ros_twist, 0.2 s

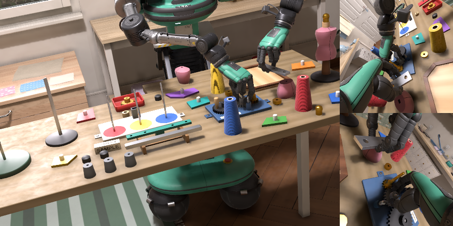R 619 123 37, 1 0 -100, 64 77 1, 14, tips 15 31 124, 23 60 125, 7 60 125, -10 43 56, -22 42 51. L 558 238 108, 0 0 -100, -50 86 0, 20, tips 15 -28 124, 24 -63 125, 7 -64 126, -10 -43 56, -22 -41 51. Camera 2001 -187 671, -91 4 -42, 11 98 -14

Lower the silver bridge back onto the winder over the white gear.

right_twist: {linear: {x: 0.000, y: 0.000, z: 0.000}, angular: {x: 0.00, y: 0.00, z: 0.00}}
right_gripper: {position: 0.018}
right_thumb: {thumb_x: -0.004, thumb_y: -0.050, thumb_z: 0.012}
right_index: {index_x: 0.005, index_y: 0.026, index_z: 0.004}
right_middle: {middle_x: 0.000, middle_y: 0.027, middle_z: 0.005}
right_ring: {ring_x: 0.000, ring_y: 0.000, ring_z: 0.000}
right_little: {little_x: 0.000, little_y: 0.000, little_z: 0.000}
left_twist: {linear: {x: 0.000, y: 0.000, z: 0.000}, angular: {x: 0.00, y: 0.00, z: 0.00}}
left_gripper: {position: 0.006}
left_thumb: {thumb_x: 0.000, thumb_y: 0.000, thumb_z: 0.000}
left_index: {index_x: 0.000, index_y: 0.000, index_z: 0.000}
left_middle: {middle_x: 0.000, middle_y: 0.000, middle_z: 0.000}
left_ring: {ring_x: 0.000, ring_y: 0.000, ring_z: 0.000}
left_little: {little_x: 0.000, little_y: 0.000, little_z: 0.000}
